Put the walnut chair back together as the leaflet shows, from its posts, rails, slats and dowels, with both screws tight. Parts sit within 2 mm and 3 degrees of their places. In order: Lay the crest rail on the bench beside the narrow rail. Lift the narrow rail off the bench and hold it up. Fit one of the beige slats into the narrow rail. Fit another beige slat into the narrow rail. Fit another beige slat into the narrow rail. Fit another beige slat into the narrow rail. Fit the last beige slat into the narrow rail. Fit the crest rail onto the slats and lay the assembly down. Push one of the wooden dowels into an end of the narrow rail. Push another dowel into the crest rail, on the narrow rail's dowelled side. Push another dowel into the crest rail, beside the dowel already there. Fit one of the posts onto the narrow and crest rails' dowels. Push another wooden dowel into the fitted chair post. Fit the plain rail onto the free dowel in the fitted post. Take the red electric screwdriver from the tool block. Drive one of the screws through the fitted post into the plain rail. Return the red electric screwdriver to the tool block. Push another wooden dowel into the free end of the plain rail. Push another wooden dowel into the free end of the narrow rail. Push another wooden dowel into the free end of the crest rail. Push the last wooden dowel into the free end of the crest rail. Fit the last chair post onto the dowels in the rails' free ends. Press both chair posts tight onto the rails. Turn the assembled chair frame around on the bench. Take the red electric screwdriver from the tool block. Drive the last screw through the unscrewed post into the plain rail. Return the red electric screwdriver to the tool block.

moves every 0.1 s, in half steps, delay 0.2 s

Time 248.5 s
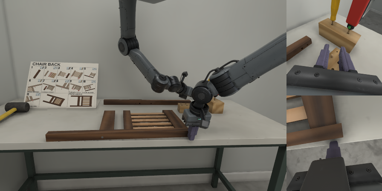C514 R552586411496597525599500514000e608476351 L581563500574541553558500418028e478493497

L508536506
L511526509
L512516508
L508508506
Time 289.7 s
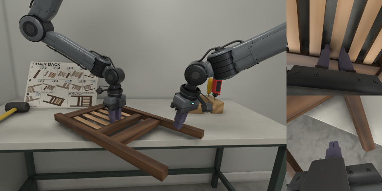C514 R534568398484596521580500561000e615471354 L469582432500600501556499583025e392481431

L484492540500446500500
L487492540499452498500
L488492542500462500500
L493492538500474500500
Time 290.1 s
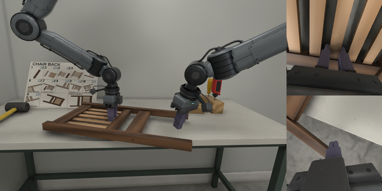C514 R534568398484596521580500561000e615471354 L465582440501600500514500599025e391481422

L496494532500484500500
L499508520502492499500
L499522508
L500520500
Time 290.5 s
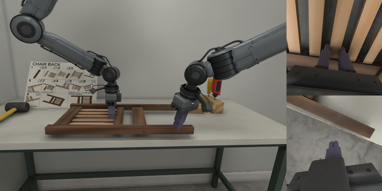C514 R534568398484596521580500561000e615471354 L463582448500600500491500600025e393483418

L500510500
hold
L500498500
hold
